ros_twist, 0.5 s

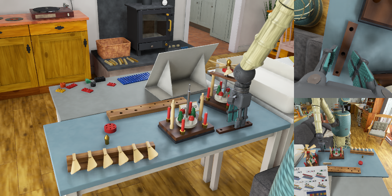R 481 -548 42, 0 0 -100, 88 -47 0, 43. Base. Camera 126 570 705, 55 -71 -45, -79 -62 1

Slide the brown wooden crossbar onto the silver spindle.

twist: {linear: {x: 0.001, y: 0.001, z: -0.043}, angular: {x: 0.00, y: 0.00, z: 0.00}}
gripper: {position: 0.043}
cmd_vel: {linear: {x: 0.000, y: 0.000}, angular: {z: 0.000}}
